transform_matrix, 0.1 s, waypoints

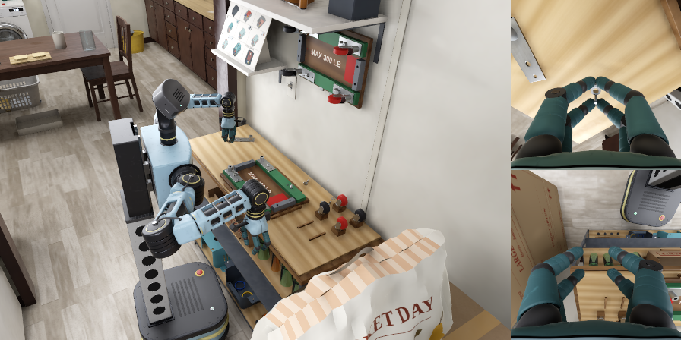R 232 -449 162, 1 0 -100, -16 99 0, 33, tips 19 -25 131, 19 25 131, -19 25 131, -19 -25 131. L 409 371 93, 0 0 -100, -56 -83 0, 0, tips 19 7 131, 19 -8 131, -19 -7 131, -19 7 131. Base. Camera -127 -1345 1129, 31 77 -57, 93 -37 1
right matrix: -0.988 -0.157 0.007 0.232 -0.157 0.988 -0.001 -0.449 -0.006 -0.002 -1.000 0.162; gripper: 0.033; thumb: 0.019 -0.025 0.131; index: 0.019 0.025 0.131; middle: -0.019 0.025 0.131; ring: -0.019 -0.025 0.131
left matrix: 0.826 -0.564 -0.004 0.409 -0.564 -0.826 0.001 0.371 -0.004 0.001 -1.000 0.093; gripper: 0.000; thumb: 0.019 0.007 0.131; index: 0.019 -0.008 0.131; middle: -0.019 -0.007 0.131; ring: -0.019 0.007 0.131
base: 0.000 0.000 0.000

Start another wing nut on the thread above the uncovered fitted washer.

right matrix: -0.988 -0.157 0.007 0.231 -0.157 0.988 0.000 -0.450 -0.007 -0.001 -1.000 0.162; gripper: 0.034
left matrix: 0.842 -0.540 0.006 0.467 -0.540 -0.842 -0.002 0.246 0.006 -0.001 -1.000 0.105; thumb: 0.019 -0.002 0.127; index: 0.019 0.007 0.124; middle: -0.019 0.004 0.125; ring: -0.019 -0.004 0.125
